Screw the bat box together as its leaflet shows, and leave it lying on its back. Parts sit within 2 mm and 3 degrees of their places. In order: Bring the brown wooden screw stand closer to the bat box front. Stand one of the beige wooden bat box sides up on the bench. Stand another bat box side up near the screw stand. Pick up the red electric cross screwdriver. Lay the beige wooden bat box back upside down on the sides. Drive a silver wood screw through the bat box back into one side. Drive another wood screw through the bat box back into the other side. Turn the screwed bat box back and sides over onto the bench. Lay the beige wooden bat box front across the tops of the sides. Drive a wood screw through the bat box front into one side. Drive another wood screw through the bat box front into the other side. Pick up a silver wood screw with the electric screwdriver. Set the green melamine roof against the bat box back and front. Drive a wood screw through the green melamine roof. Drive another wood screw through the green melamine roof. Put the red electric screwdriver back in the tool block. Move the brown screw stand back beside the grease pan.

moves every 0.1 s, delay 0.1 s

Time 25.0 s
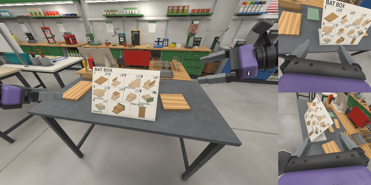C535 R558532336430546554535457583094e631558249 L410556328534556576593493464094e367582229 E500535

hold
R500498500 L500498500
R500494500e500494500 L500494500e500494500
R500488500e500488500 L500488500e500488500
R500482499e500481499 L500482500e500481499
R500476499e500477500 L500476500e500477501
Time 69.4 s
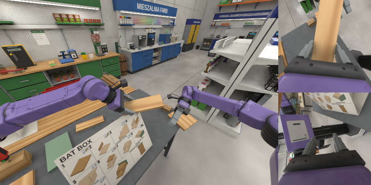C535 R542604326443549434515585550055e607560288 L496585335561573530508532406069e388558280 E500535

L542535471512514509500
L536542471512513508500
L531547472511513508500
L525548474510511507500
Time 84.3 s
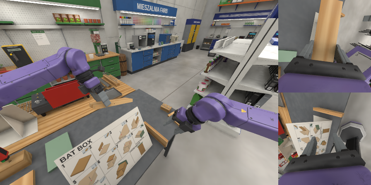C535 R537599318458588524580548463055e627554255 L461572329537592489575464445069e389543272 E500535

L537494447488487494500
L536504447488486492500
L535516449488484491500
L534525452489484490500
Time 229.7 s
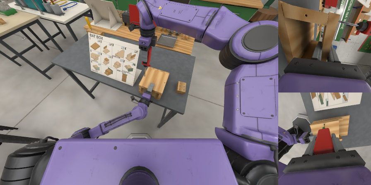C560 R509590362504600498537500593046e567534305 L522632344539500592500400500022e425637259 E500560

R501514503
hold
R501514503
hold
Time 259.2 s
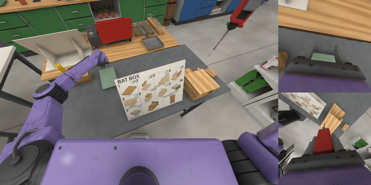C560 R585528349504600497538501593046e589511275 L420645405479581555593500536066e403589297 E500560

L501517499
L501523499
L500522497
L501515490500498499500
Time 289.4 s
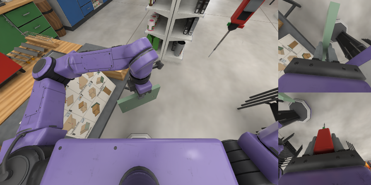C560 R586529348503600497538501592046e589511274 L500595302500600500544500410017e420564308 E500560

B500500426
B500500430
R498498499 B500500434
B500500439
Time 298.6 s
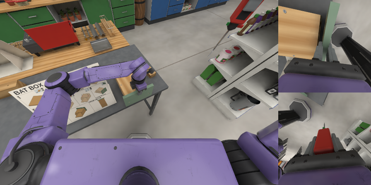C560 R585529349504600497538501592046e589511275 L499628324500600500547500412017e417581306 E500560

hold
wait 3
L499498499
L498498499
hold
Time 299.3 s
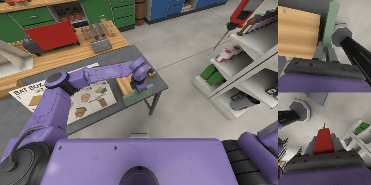C560 R585529349504600497538501592046e589511275 L498628324500600500547500412017e417580306 E500560

hold
hold
L497502505500499499500
L494505510
L493506511
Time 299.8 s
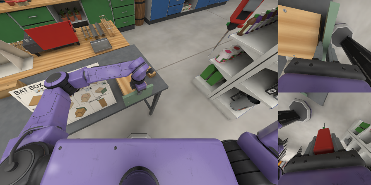C560 R585529349504600497538501592046e589511275 L498628325500600500548500412017e416581305 E500560

L495503508
L498501504
L499500502
L499500501
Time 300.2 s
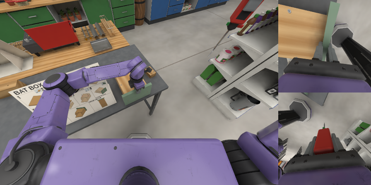C560 R585529349504600497538501592046e589511275 L496630328501600500548500412017e415581305 E500560

hold
L499500501
hold
hold
R495517513507499497500 L499501501500500500523
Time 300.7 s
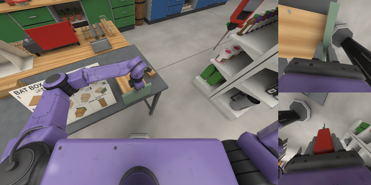C560 R585529349504600497538501592046e589511275 L496630328501600500548500412017e415581305 E500560

R489535526515497494500 L499498501
R486549535521496493500 L499484500
R486549536523496494500 L500468503501500500500
R489548534523497494500 L499463521507503501500
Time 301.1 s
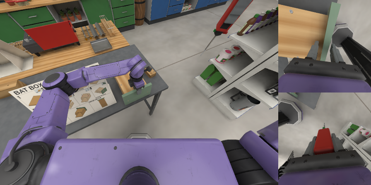C560 R582543359511598518534479592046e602518274 L496625329501600500548500412040e415579305 E500560

R491549533524497494500 L498469542513506503500
R494550533524496495500 L495479560517508504500
R496552533523496495500 L492485567518507504460
R500553532523496496500 L489491568517506504500
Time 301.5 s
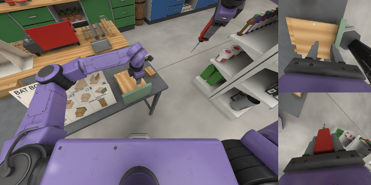C560 R579561371516588546528452583046e612529275 L494616347497598517540517410034e418570307 E500560

R503554529523496496500 L487495567517505505500e508495503
R506555526524495497500 L484502565515503506500e510501503
R508556523524495498500e516526496 L483508564514501506500e512506503
R511557520524495499500e521540494 L483517562513498506500e516510503
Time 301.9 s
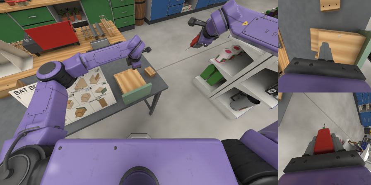C560 R581581381517570569522429567046e620540274 L489616370492593535535535413000e421568308 E500560

R513558516523495500500e515528495 L483525558511495506500e520514504
R515560509523495502500e522551489 L485537550509492506500
R516560503522494504500 L489545539507489506500
R516561492521494506500 L494545521505491505500
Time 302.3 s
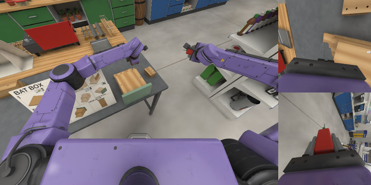C560 R586602386511548587521413546046e626555271 L483627389481588543538547421000e431574309 E500560

R515558484520493508500 L500537506503494503500
R508555471518492510500 L503524495
R502550461515492511500 L503511492
R495544451512492512500
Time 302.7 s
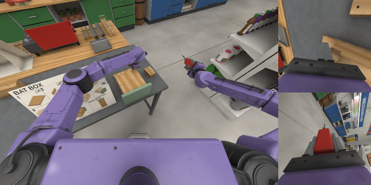C560 R590622378499528596528408527046e631569262 L484637390477587544541550424000e435579309 E500560

R489538446509492513500 L500500496
R483531442507492513500
R479526441505492513500
R474521440504492513500
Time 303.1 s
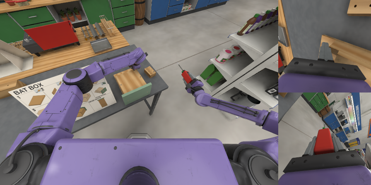C560 R586635359486518597540411522046e633574252 L484637389477587544541550424000e434579309 E500560

R471517440503492513500
R467513440502493512500
R465511440501493512500
R463509441500493512500
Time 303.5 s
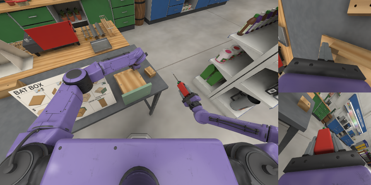C560 R575640337475513596552418525046e634575245 L484637389477587544541550424000e434579310 E500560

R462507442500493511500
R461505443500494511500 L500500500
R460504443500494510500
R459504443500494510500
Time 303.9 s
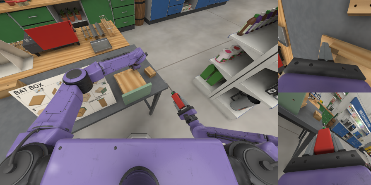C560 R562643316466509593560426529046e634576245 L484637389477587544541550424000e434579310 E500560

R458503444499494510500e495517527
R457502445499494510500
R457501448499494509500
R461501461500495508500
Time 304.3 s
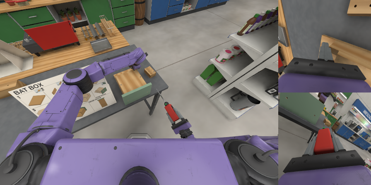C560 R548644296458506591566434535046e632583256 L484637389477587544541550424000e435579310 E500560

R467502477500496506500
R478501491
hold
hold
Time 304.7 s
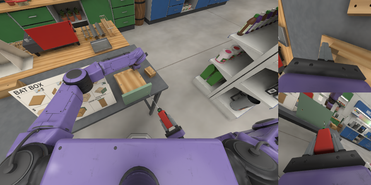C560 R539644290455504589569438537046e627592263 L484637389477587544541550424000e435579309 E500560

hold
R500500500500500500500
hold
hold
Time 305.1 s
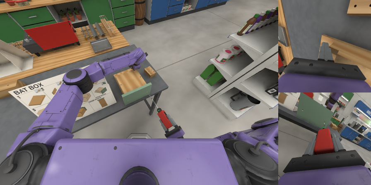C560 R539644290455504589569438538046e627592263 L484637389477587544541550424000e434579310 E500560

R500499500
hold
hold
hold
hold
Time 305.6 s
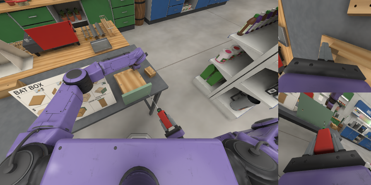C560 R539644290455504589569438538046e627592263 L484637389477587544541550424000e434579310 E500560

R500499502
hold
hold
R500500500
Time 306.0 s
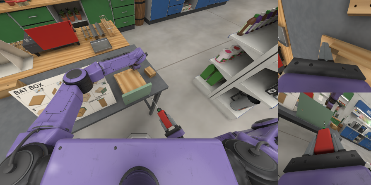C560 R539644290455504589569438538046e627591263 L484637389477587544541550424000e435579310 E500560

hold
hold
R497498504501499501500
R495497508
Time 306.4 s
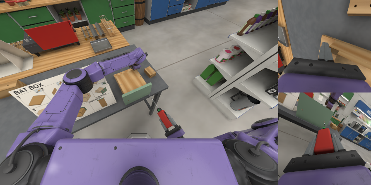C560 R539644291455504589569438538046e627591263 L484637389477587544541550424000e434579310 E500560

R495497508
R497498504501500500500
hold
hold
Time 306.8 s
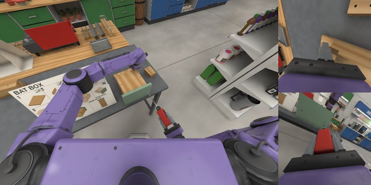C560 R538644293454503589569438538046e626592265 L484637389477587544541550424000e435579309 E500560

hold
R500499500
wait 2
R500499501
R499499502
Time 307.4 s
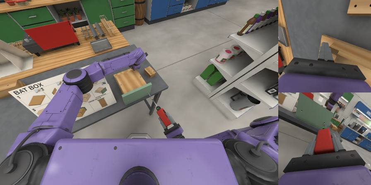C560 R538644293454503589569438538046e626591265 L484637389477587544541550424000e435579310 E500560

R498499503
R497499504
R496500506
R496500507
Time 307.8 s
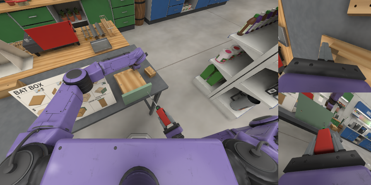C560 R537644294454503589569438538046e626592266 L484637389477587544541550424000e435579310 E500560

R496500507
R496499506
R497499504
hold
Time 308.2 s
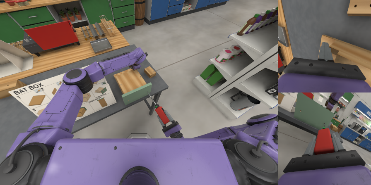C560 R535644297454503589569438538046e625592268 L484637389477587544541550424000e435579309 E500560

hold
hold
R499499501
R498499503
R497499505
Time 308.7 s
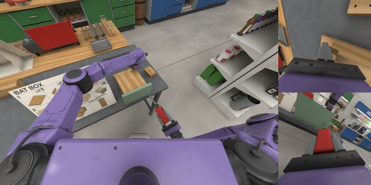C560 R535644297454503589569438538046e625592268 L484637389477587544541550424000e434579310 E500560

R497500505 L500501499
R497500506 L501501498
R497499506 L501501497
R497499506 L501501497
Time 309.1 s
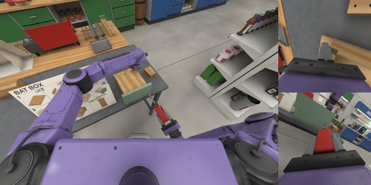C560 R534644299454503589569438538046e624593269 L484637389476586545541550424000e434579310 E500560

R497499506 L502502496
R497499506
hold
R496498506
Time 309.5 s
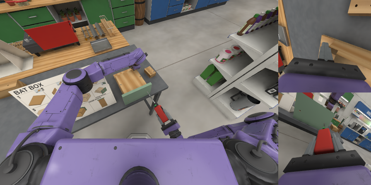C560 R534644299454503589569438537046e624593270 L484637389476586545541551425000e434579310 E500560

hold
hold
hold
hold
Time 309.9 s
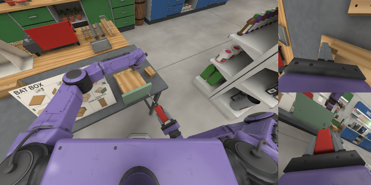C560 R534644299454503589569438537046e624593270 L484637389476586545541551425000e434579310 E500560

hold
R497499505
hold
R497499505
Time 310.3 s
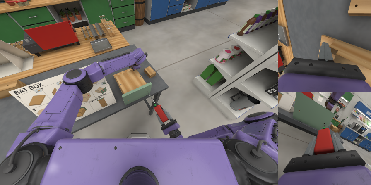C560 R534644299454503589569438537046e624593270 L484637389476586545541551425000e434579310 E500560

hold
hold
R497499505 L503502495
R495499509 L504503494
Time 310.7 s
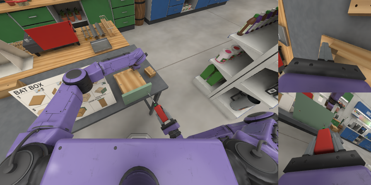C560 R534644299454502589569438537046e624593270 L484637389476586545541551425000e434579310 E500560

R493499512e497500506 L505504492
R492499513e498500505
hold
R493499512
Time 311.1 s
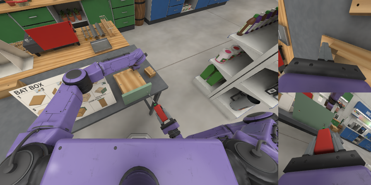C560 R533644300455502589569437537046e623594270 L483638390475585546541552426000e434580310 E500560

hold
hold
R493499512
hold
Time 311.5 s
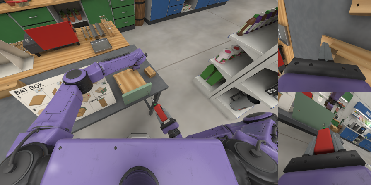C560 R533644301455502589569437536046e623594270 L483638390475585546541553426000e434580310 E500560

hold
hold
R494499512
hold
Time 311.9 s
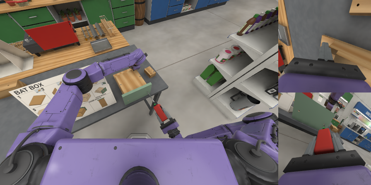C560 R533644301455502589569437536046e623594270 L483638390475585546541553426000e434580310 E500560

hold
R493498511
R493499511
hold
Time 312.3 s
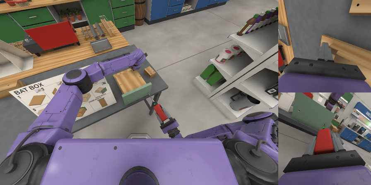C560 R533644301455502589569437536046e623594271 L483638390475585546541553426000e434580310 E500560

R494499511
hold
R494499511
R494499511
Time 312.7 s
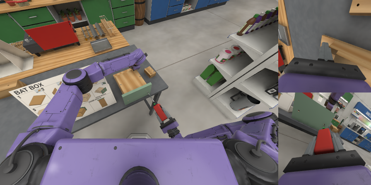C560 R533644301455502589569437536046e623594271 L483638390475585546541552426000e434579310 E500560

R494499511
hold
R494499511
hold
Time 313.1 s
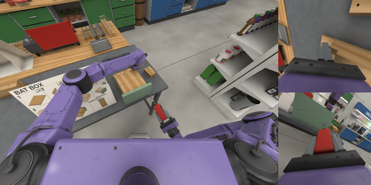C560 R533644302455502589569437536046e623594271 L483638390475585546541552426000e434579310 E500560

R494499511
hold
R494499511
hold
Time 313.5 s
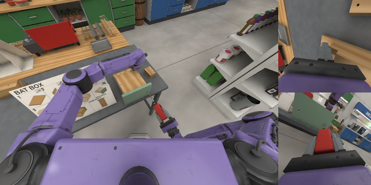C560 R533644302455502589569437536046e623594271 L483638390475585546541552426000e434579310 E500560

hold
R494499511
hold
hold
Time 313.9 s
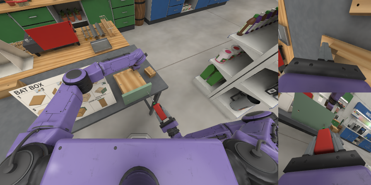C560 R532644302454502589568437536046e623594271 L483638390475585546541552426000e434579310 E500560

hold
R494499510
R494499510
R494499510
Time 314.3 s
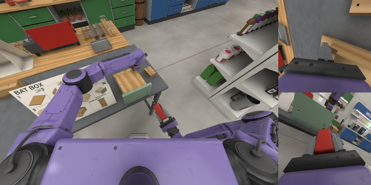C560 R532644303455502589568437536046e623594271 L483638390475585546541552426000e434579310 E500560

hold
hold
hold
hold
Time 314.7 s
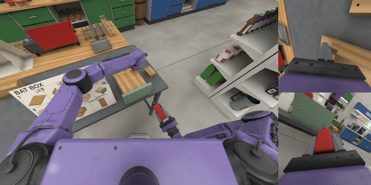C560 R532644303455502589568437536046e623594272 L483638390475585546541552426000e434579310 E500560

hold
hold
L507504491497501499500
hold
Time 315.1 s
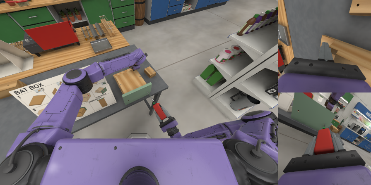C560 R532644303455502589568437536046e623594272 L483638390475585546541552426000e434579310 E500560

hold
hold
R494499511
R493499513 L507504490
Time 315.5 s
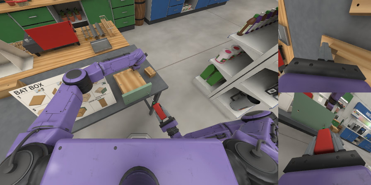C560 R532644303455502589568437536046e623594272 L483638390475585546541552426000e434579310 E500560

hold
hold
R493498513
hold
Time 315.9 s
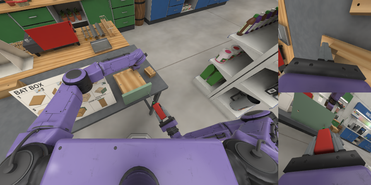C560 R532644303454502589568437536046e622594272 L483638390475585546541553426000e434579310 E500560

hold
R493499512
R493499512
hold
